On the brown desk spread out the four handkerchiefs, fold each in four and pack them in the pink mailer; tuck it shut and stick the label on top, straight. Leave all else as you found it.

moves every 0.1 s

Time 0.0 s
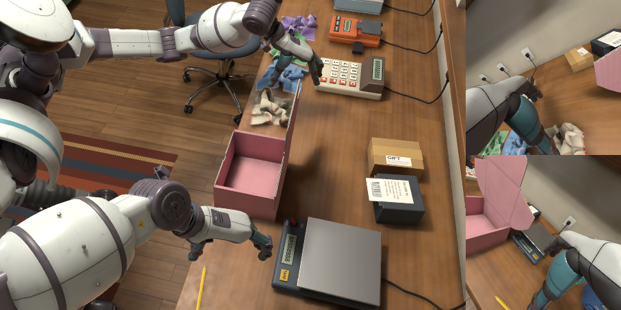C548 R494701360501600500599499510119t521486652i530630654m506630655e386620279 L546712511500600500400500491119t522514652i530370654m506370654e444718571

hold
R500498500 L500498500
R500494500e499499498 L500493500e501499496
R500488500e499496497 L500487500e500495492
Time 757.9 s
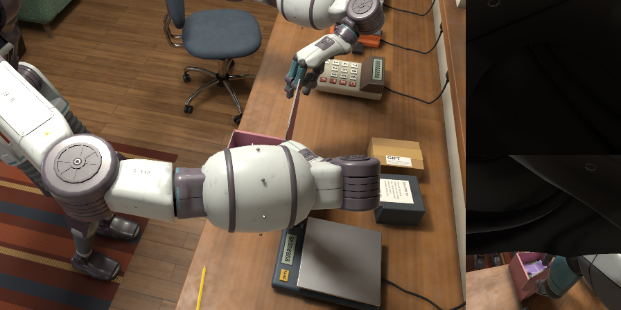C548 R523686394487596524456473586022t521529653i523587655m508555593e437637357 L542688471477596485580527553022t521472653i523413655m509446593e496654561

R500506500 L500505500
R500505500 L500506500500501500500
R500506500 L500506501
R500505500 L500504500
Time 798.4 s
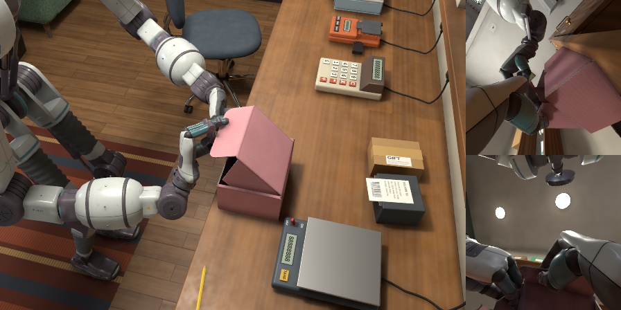C548 R492698449586471541464407509000t521547652i525565654m509556579e346733417 L510709464584474453551511585000t520453653i525435654m509444579e411713605

R504506499i502491497e506498490 Lt502490497
R504506499499501499500e505498493
R504506499 L500499499
R504506499499500499500t501507498
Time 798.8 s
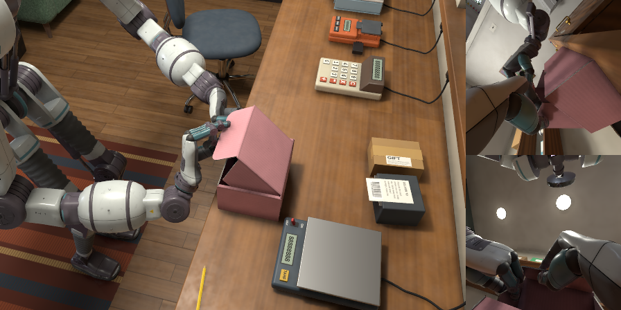C548 R494701449586469541462408511000t521547652i526565654m509556579e348733415 L510709464584474453551511585000t520453653i525435654m509444579e411713605

R505505499
R505505499500500499500
R505506498500500499500
R506506498499500499500 L499498499
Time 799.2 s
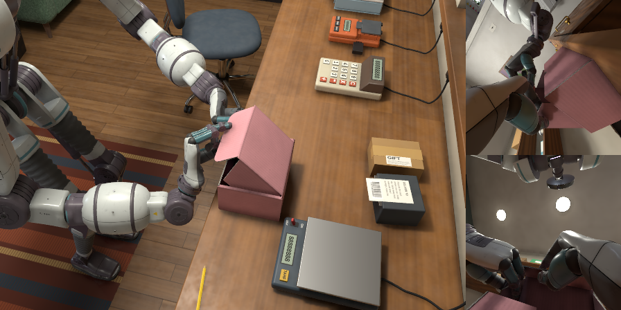C548 R495702448585467541460409511000t521549652i526568655m509556579e350733415 L511709464584473453551511586000t520453653i525435654m509444579e411713604

R506505499t501504499
R506505499
R505504500500501500500
L497498500
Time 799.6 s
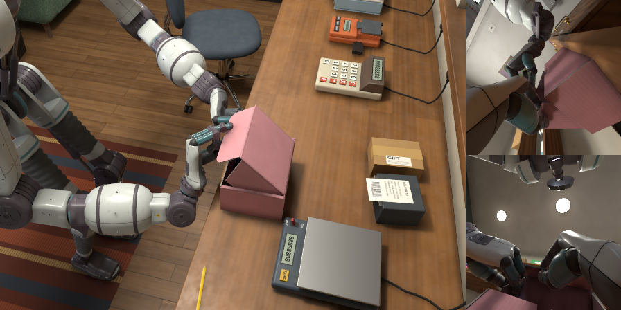C548 R495703448585466541458410511000t521550652i525570656m509556579e352733415 L511709464584473454550510586000t520453653i525435654m509444579e412713604

R504503500
hold
hold
hold
R503502500499500502500
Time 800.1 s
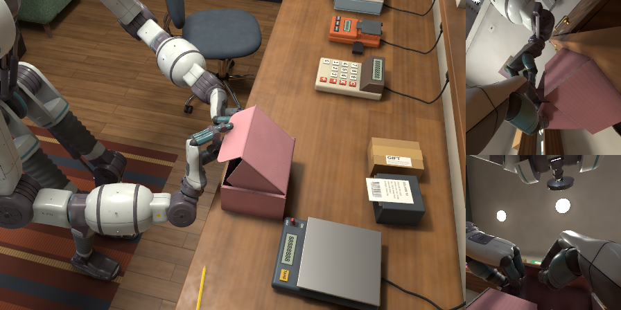C548 R496703448585466541458410511000t521551652i525570656m509556579e352733415 L511709464584473454550510586000t520453653i525435654m509444579e411713604

R502501500 L496497499
R500500501500500503500t501501500 L495497499
R498499502501501505500 L494497500
R496498503501501506500 L494497500499502501500
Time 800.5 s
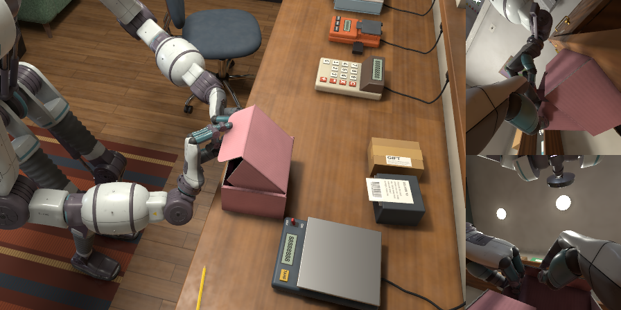C548 R495702448586470541463408510000t521549652i525569655m509556579e350733414 L510709464584473454551511586000t520453653i525435654m509444579e411713604

R495497503501500506500t502502499 L494497500
R495497502501500506500 L495498499
R496497502501500505500i501487495 L495498499500501502500
R497498502501500504500
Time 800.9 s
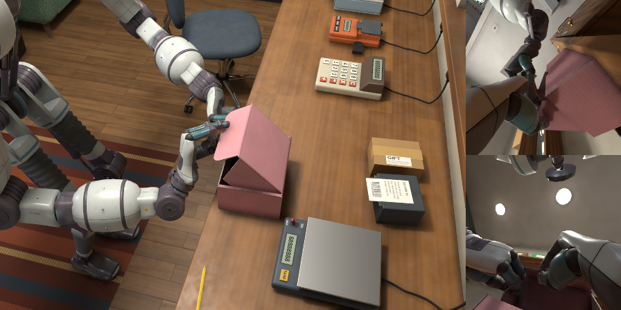C548 R493700449588475541469405509000t521547652i525566654m509556579e344732414 L508708464584474452552512585000t520453653i525435654m509444579e410712606

R499499502t502505499 L498498499
hold
R500501501500500501500
Ri502490496 Lt501490497i501507498
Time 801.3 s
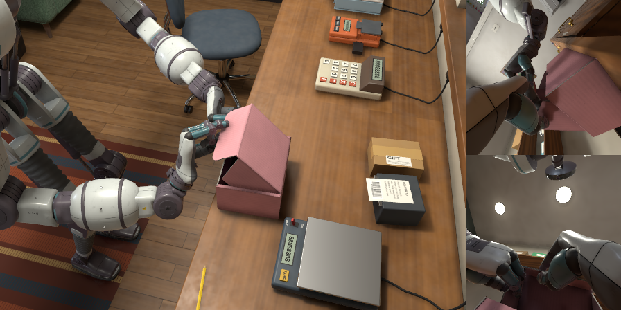C548 R492700449588476540471405508000t522547653i525566654m509556579e343732414 L508708464584474452552512585000t520453653i525435654m509444579e411712606

hold
hold
L499500500t501492498i501506498
L500501501t500497499i500502499
L500501501t500501500i500499500
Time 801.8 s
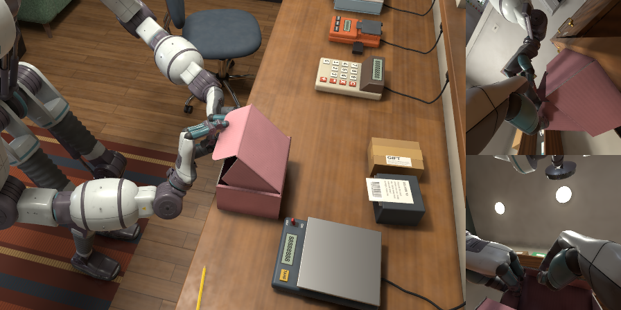C548 R492700449588476540471405508000t522547653i525566654m509556579e343732414 L508708464584474452552512585000t520454653i525435654m509444579e410712606

L500501502
L500502502i500499500
Lt500500499i500498500
Lt500502500i499497500
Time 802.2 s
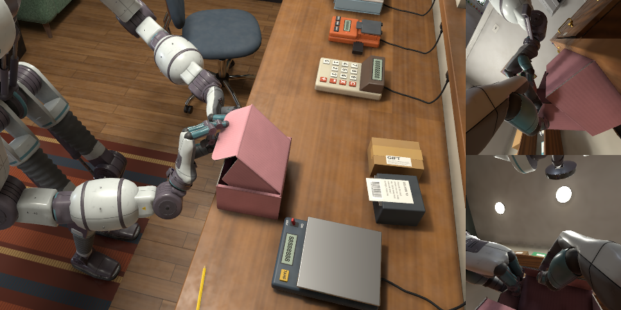C548 R492700449588477540471405508000t522547653i525566654m509556579e343732414 L508709465584474452552512585000t520456653i525433654m509444579e410712606

Lt501506500i499492500m500501503
Lm500501504
Lt501503500i499494501m500501509
Lt501500500m500500506
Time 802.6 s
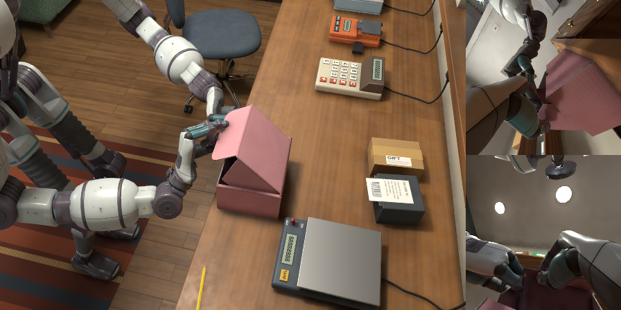C548 R492700449588477540471405508000t522546653i525566654m509556579e343732414 L508709465584474452552512585005t521461653i524425655m509445584e410712606

Lm500499505
L501500501m500500503
Lm500500503
Lm500500503
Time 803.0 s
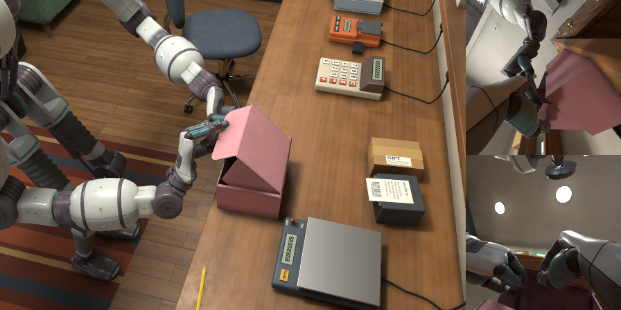C548 R492700449588477540471405508000t522547653i525566654m509556579e343732414 L508709465584474452552512585005t521460653i524424655m509445591e410712607

Lm499500503
Lm499500504
Rt500507498
L497501501m500500501
L491502502m501500499
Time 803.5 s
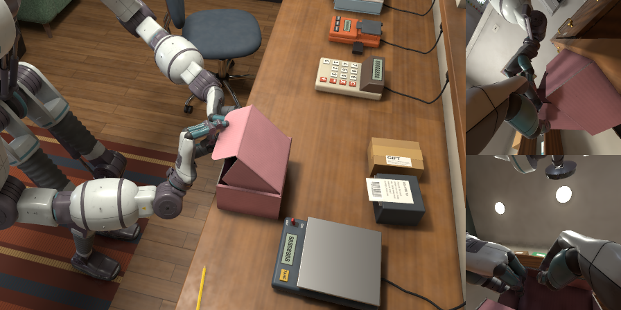C548 R492700449588477540471405508000t522547653i525566654m509556579e343732414 L508709465584474452552512585005t521460653i524424655m508445594e410712607

L483503506
L473505511
L474503518500500502500t500502500i500497500
L485499525502499506500t500506500i499494500
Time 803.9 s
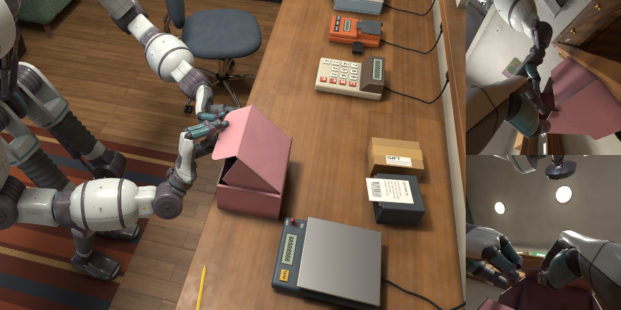C548 R492700449588477541471405508000t522547653i525566654m509556579e343732414 L498711470584476452552512585006t521461653i524423655m509445593e401710611

R501500500t500505498i501491497 L498493533503499509500t500507500i499493500
Rt500501499i500494498 L505489541504500512500
Rt500501500i500495499m500500501 L508487539505500514500t501500500i500500499
Rt500503499i501494498 L507486528506500515500t500502500i500498500
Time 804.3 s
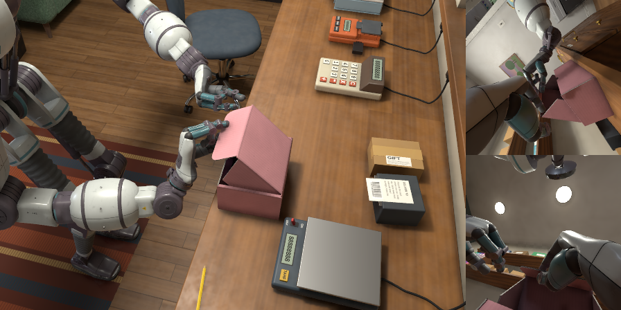C548 R492700449588477541471405508000t522546653i525566654m509556579e343732414 L499707486587493452549515586015t521467653i523417655m509445593e402695628

Rt501505499i501493498 L508487516505499515500t500505500i499495500
Rt501504499i501494498 L511488509505499514500t500509500i499491500
Rt500502500i500496499 L514489506505500514500t500511500i499490500
Rt500503499i501495498m500499501 L517489505505500515500t500511500i499489500
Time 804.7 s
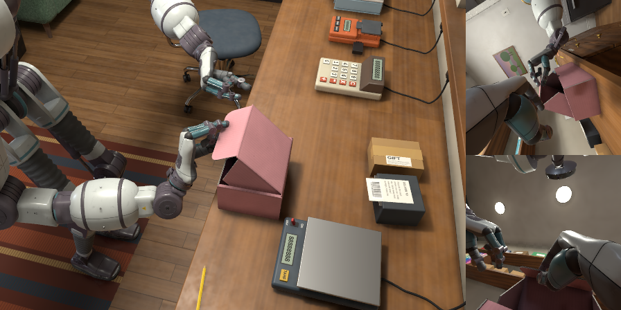C548 R492700449588477540471405508000t522545653i525566655m509556580e343732414 L504703491586516452545518587027t521475653i522409655m509445593e414679637

Rt500504499i501494498 L518490503505500514500
Rt500506498i501493497m500500499 L518492502505500512500
Rt501507498i502492497 L517493501504500511500
Rt501508498i502491497 L515494500504500510500
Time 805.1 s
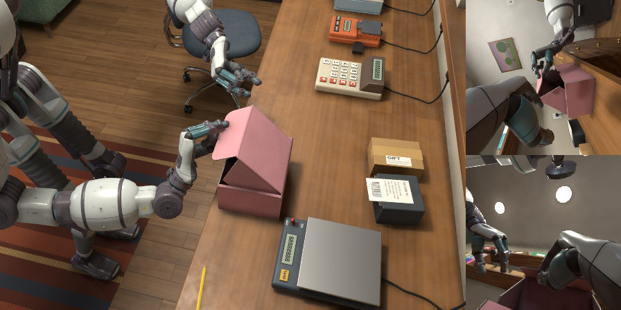C548 R492700449588477540471405508000t522546653i525565654m509555579e343732414 L511701492582535454541520589038t521482653i521402655m509445593e430663640

L513494500503500508500
Rt501506498 L512495500503500507500e521477499
Rt500507498i501490496 L511496500502500507500e519479498
L512497499502500507500
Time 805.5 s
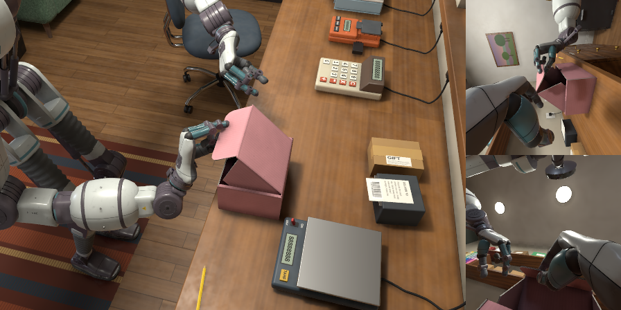C548 R492700449588477540471405508000t522546653i526565654m509555579e343732414 L516699491578545456539520590038t521482653i521402655m509445593e440652640

Rt500504499i500494498 L512497499503500507500
Rt501503499i501495498 L511497499503500507500
Rt501504499i501494498 L510497498502500507500
L510497498502500507500t500499500i500501500e516483494
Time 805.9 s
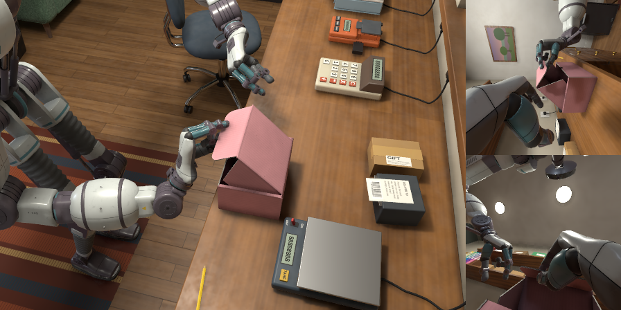C548 R492700449588477540471405508000t522546653i525566654m509555579e343732414 L520698491573554458537521591038t521482653i521402655m509445593e449642638

Rt500503499i501495498 L512497498503500507500t500503500i500497500e516484494
Rt500504499i501494498 L512498497503500508500t500507500i500494500e518482492
Rt500503499i501495498m500500501 L513498497503499509500t500510500i500491500
Rt500502500i500496499 L515497495504499510500t500511500i500490500
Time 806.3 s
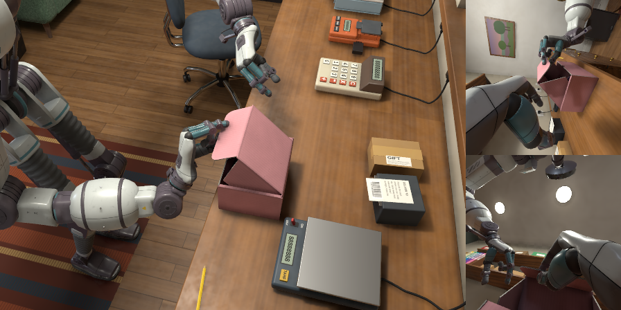C548 R492700449588477540471405508000t522546653i525566654m509555579e343732414 L525698490567564461534521592047t521488653i521396655m509445593e455635635

Rt500502499m500500502 L519499492505500513500t500511500i500489500
Rt500504499i501494498m500500501 L523498487505500514500t500508500i500492500
Rt501502499i501496498m500500501 L525498483505500515500
Rt501503499i501495498 L525498480505500515500
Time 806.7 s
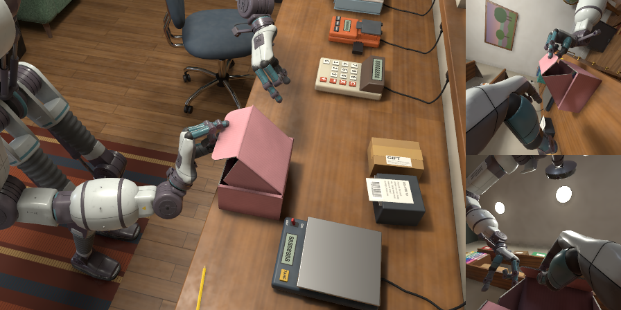C548 R492700449588477540471405508000t522546653i525566654m509555581e343732414 L533698485553578466530520593064t521500654i521385655m509445593e466634626

Rt501504499i501494498 L524497478505499515500e533499467
Rt500505499i501493498m500500499 L523498476506499515500
Rt500506498i501492497m500500498 L522497473506499515500
Rt500505499i501493498 L519499472505500515500
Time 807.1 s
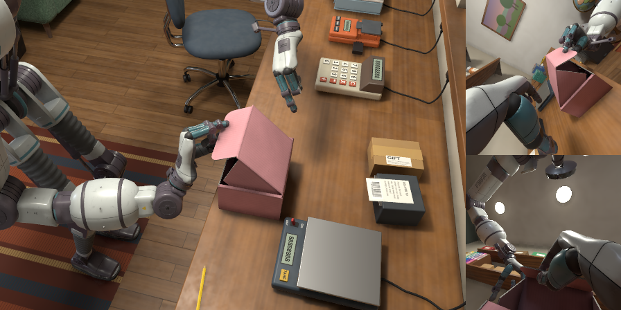C548 R492700449588477540471405508000t522546653i525566654m509555580e343732414 L542697475534590474525518595065t521500653i521385655m509445593e479635611

Rt500506498i501492497 L516499472505500514500
Rt501507498i502491497 L511500473506499514500
L506499472506499514500e523495461
L502501471505500513500e521496462
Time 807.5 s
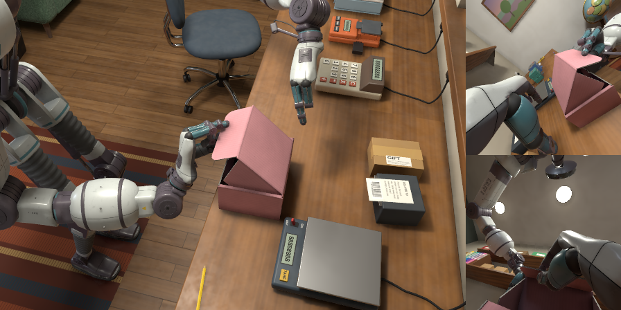C548 R492700449588477540471405508000t522546653i526565654m509555579e343732414 L546697464514597482521515597065t521500653i521385655m509445593e490635594

Rt500504499i500494498m500501499 L499506468504500512500e519500461
Rt500503499i500495498 L495512464504499512500e517504459
Rt500504499i501494498 L494515459504499511500e516506455
Rt500502500i500496499m500499501 L493518458504500510500e514509453
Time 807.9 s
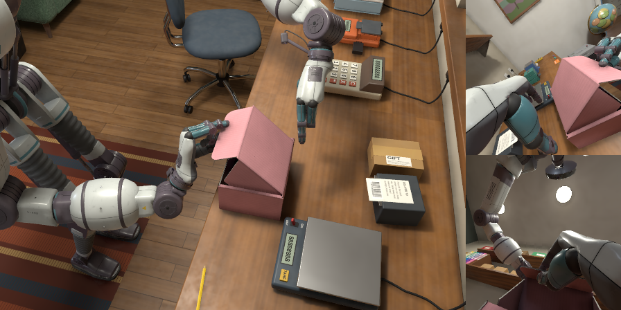C548 R492700449588477540471405508000t522546653i525566654m509556578e343732414 L544701449497599488519512597065t521500653i521385655m509445593e497636576

Rt500502499m500499502 L493520460504500510500e511511455
Rt500503499i501494498 L495515467503500507500e508508462
Rt500503499i501495498 L496511478502500505500
Rt500504499i501495498 L497505488
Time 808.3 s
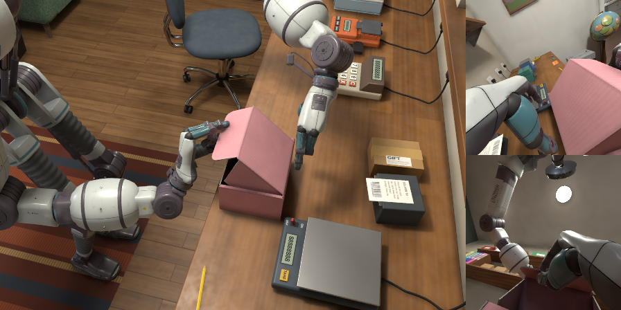C548 R492700449588477540471405508000t522546653i525565654m509555580e343732414 L540708435485599493518510598065t521500653i521385655m509445593e500640560

Rt500503499i500496498 L499502496500499501500
Rt500502499i500497499m500500501
L500500500
Rm500500502
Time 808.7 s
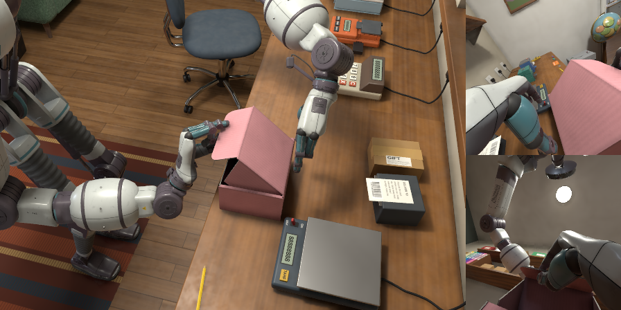C548 R492700449588477540471405508000t522546653i525566655m509555581e343732414 L540708434484599493517510598065t521500653i521385655m509445593e500640559

Ri501496499
hold
Ri501495498 L500502500500501500500
Rt501504499i501494498m500500499 L500504499
Rt501505499i501494498m500500498 L500508498500502500500
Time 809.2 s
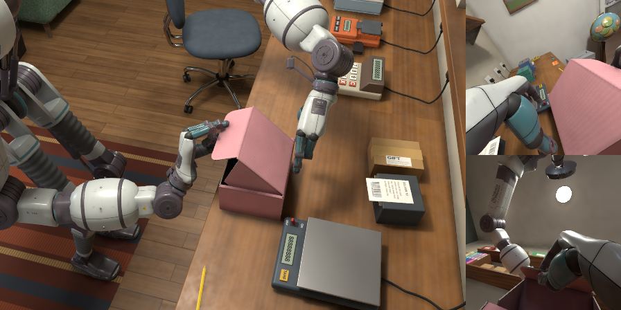C548 R492700449588477540471405508000t522546653i525566654m509555582e343732414 L540709434484599493518510598065t521500653i521385655m509445593e500641559

Rt500504499i500495498 L500511497500503500500
Rt500502500i500496499 L499514497500504500500
L499516498499504500500
Rt500504499i501495498 L498517499499504500500
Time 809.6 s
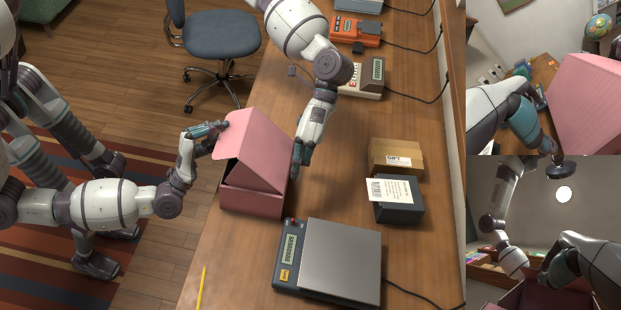C548 R492700449588477540471405508000t522546653i525566655m509555581e343732414 L539716433484598493523511597065t521500653i521385655m509445593e500645555

Rt500502499i500496498m500500501 L498517499e499506495
Rt501503499i501496498 L497515499
Rt501502500i501496499 L497512500
Rm500500501 L497510501
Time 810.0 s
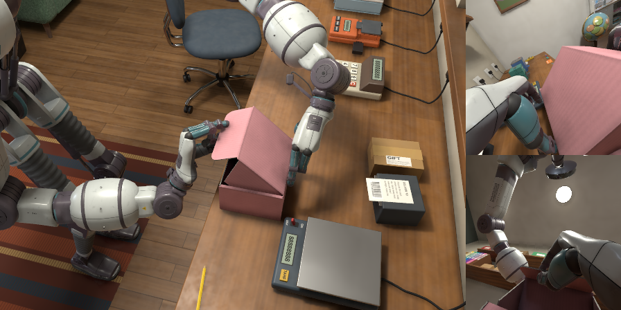C548 R492700449588477540471405508000t522546653i525566654m509555582e343732414 L538722433484598493525511596065t521500653i521385655m509445593e499647554

Rt500502499 L499506501
Lt501500500
hold
Lt501498500i500501500
Lt501494501i501505501m500500497
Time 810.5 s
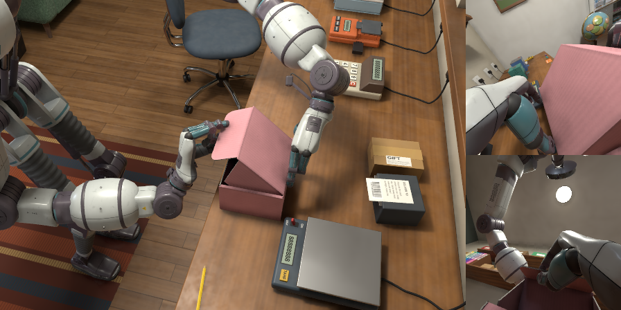C548 R492700449588477540471405508000t522546653i525566655m509555582e343732414 L538723433484598493525511596063t520499653i521385655m509445593e499648554

Lt501490501i501509501m500501496
Rt500502500i500497499m500499501 Lm500501496
R501501499i500496499 L499501500t501496500i500503500m500500496
R503501498500500501500t500503499i500495498m500500499 Lt501501500i500499500m500500496
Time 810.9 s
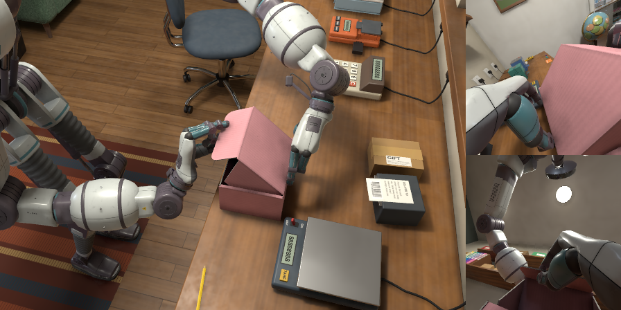C548 R492701449588477541471405508000t522546653i525566655m509555583e343732414 L538723433484598493525511596052t520492654i522392656m509446587e499648554

R504501497t500504499i501494498 L499501500t501504499i500496499m500500496
R505501497500500501500t500505499i501494498m500501498 L498501500t501505499i500496499m500500496
R506502497501500501500i501493498m500501498 L498502500i500496500m500499498
R507501497501500501500t500506498i501493497m500500498 Lt501504500i500496500m500500501
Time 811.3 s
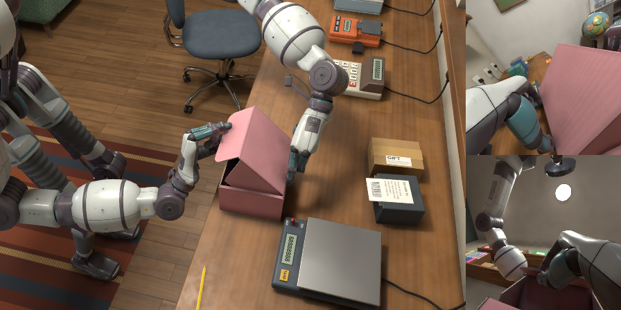C548 R494701448589478541473404507000t521546653i525566655m509556580e344732413 L537723433484598493524511596058t520495653i521388655m509445583e499648554

R507501498500500502500m500500498 L498501500m500500503
R506501498500500502500t501506498i501494498 Lm500500504
R506502498501501502500 Lt502502500i501498499m500500503
R506501498501501503500 Lm500500503
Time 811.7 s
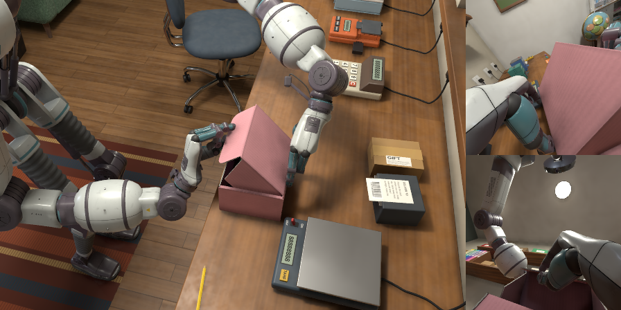C548 R497701447589479540475403506000t521546653i525566655m509556579e346732413 L537723433484598493524511596060t519497653i521387655m509446588e499649555

R506501498
R506501498500500503500 L498500500t502502500i501498500m500500502
R507502498500500503500
R506502498500500503500 L498500500500501500500
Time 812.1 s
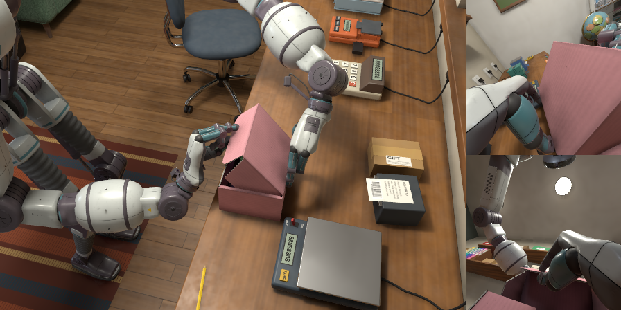C548 R499702447590482540478403506000t520545653i525567655m509556579e347732412 L537723433484599493524510596061t519497653i521387655m509446590e499649555

R506502498
R505501498500501502500 Lm500500501
hold
hold
R501501499t502506499i501494498
